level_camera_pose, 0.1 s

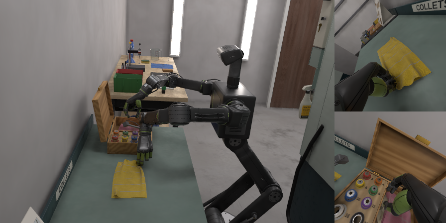R -155 630 1592, 1 98 -21, -100 0 -2, 29, tips 15 25 124, 24 69 125, 6 68 125, -10 40 66, -21 39 59. L -83 775 1328, -1 100 -2, -5 2 100, 0, tips 15 -38 126, 24 -52 126, 7 -48 126, -10 -40 66, -21 -39 60. Base. Camera 792, 2 35 94, 100 -7 0
R461657648501598479400500498029t500500500i500500500m500500500r500500500l500500500 L479694582499600498495502600000t500500500i500500500m500500500r500500500l500500500 B500500500

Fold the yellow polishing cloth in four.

R461658648501598479400500498029t500499500i500501500m500501500 L479692582499600498495502600000t500491499i500506499m500501499l501500500
